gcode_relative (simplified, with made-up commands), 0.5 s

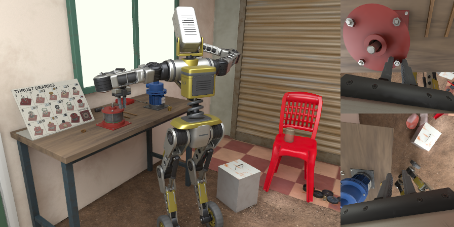R 419 -250 263, 0 0 -100, -67 -75 0, 24. L 242 363 118, 0 0 -100, 28 -96 0, 20. Base. Camera -1360 750 591, 87 -39 -31, -41 -91 0

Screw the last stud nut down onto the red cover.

T2 G91 G1 X0.3 Y-0.2 Z0.0 A0.0 B-0.1 C61.7 S20.3
